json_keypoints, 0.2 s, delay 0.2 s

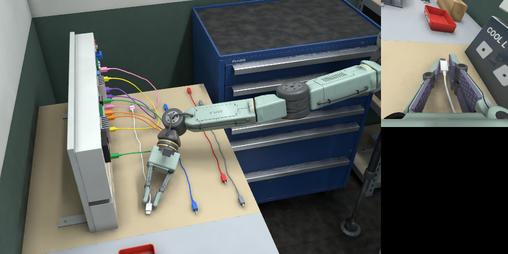R 973 388 23, 25 87 -44, 94 -10 32, 16. Base. Camera 814 1185 914, 4 -78 -62, -100 -3 -3
{"arm": {"points": [943.7, 284.5, 75.8, 956.1, 390.2, 17.5, 990.4, 386.4, 29.3]}, "base": [0.0, 0.0, 0.000]}

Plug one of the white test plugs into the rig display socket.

{"arm": {"points": [905.1, 294.0, 120.6, 927.6, 397.9, 64.0, 946.4, 395.4, 70.5]}}
